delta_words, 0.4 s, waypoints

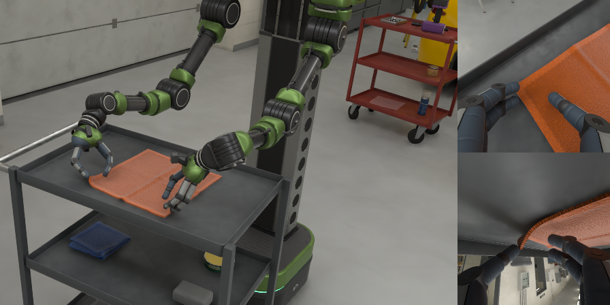R -331 770 1378, 37 64 -67, 87 0 48, 40, tips 0 -29 145, 12 28 146, -12 28 147. L -101 770 1248, -56 81 -18, -32 0 95, 40, tips 0 29 145, 12 -28 146, -12 -28 147. Camera 1637, 4 44 90, 100 -8 0

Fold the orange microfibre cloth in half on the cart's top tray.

R left 6 near 2 open 1t500500500i500500500m500500500 L right 2 up 1 near 6 open 1t500501500i500499500m500500499
